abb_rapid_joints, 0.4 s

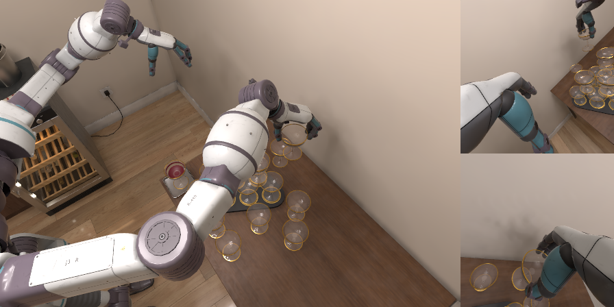R joints 115 13 -92 65 -120 73 -114, 951 41 316, 1 1 -100, 99 -17 1, 78, tips 21 9 153, 30 108 155, 6 107 155. L joints 62 71 -13 118 70 -91 31, 620 445 405, 0 0 -100, -100 0 0, 119, tips 21 13 152, 30 -130 154, 6 -130 154. Torso joints 495. Camera 644 -530 1123, 8 58 -81, 95 -29 -11
T_ROB_R: MoveAbsJ [115.3,13.1,-91.8,64.6,-119.5,73.4,-114.0], vmax, fine, tool0;
T_ROB_R: g_MoveTo 78.1;
T_ROB_R: Set_thumb [21.4,9.0,153.3];
T_ROB_R: Set_index [29.7,107.8,154.7];
T_ROB_R: Set_middle [5.5,107.1,154.6];
T_ROB_L: MoveAbsJ [61.6,71.4,-12.8,118.1,69.6,-91.1,30.6], vmax, fine, tool0;
T_ROB_L: g_MoveTo 119.0;
T_ROB_L: Set_thumb [21.4,13.5,151.9];
T_ROB_L: Set_index [29.9,-129.6,153.6];
T_ROB_L: Set_middle [5.8,-130.1,154.5];
Set_torso [495.0];

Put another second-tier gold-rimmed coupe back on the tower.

T_ROB_R: MoveAbsJ [120.5,16.5,-90.7,78.9,-117.6,85.2,-102.6], vmax, fine, tool0;
T_ROB_R: g_MoveTo 63.1;
T_ROB_R: Set_thumb [21.6,20.9,153.3];
T_ROB_R: Set_index [29.5,99.4,154.7];
T_ROB_R: Set_middle [5.6,103.0,154.3];
